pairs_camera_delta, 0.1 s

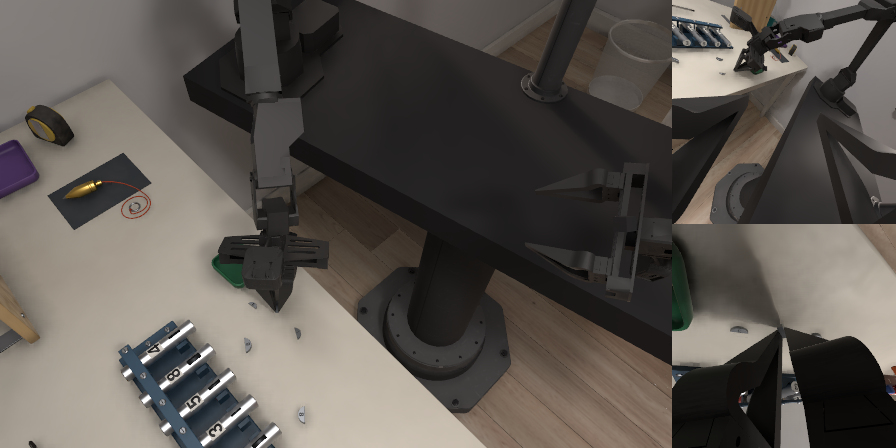R -88 119 777, -3 88 47, 100 5 -3, 4. L 243 -5 620, -87 -12 47, 28 -92 27, 66. Camera 726, 0 -57 -82

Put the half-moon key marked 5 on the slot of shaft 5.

R: position x=-6 y=-7 z=-28 rotation rx=-1.8 ry=+2.4 rz=+2.2 grip=-4 | L: position x=+0 y=+0 z=+0 rotation rx=-0.1 ry=+0.0 rz=+0.0
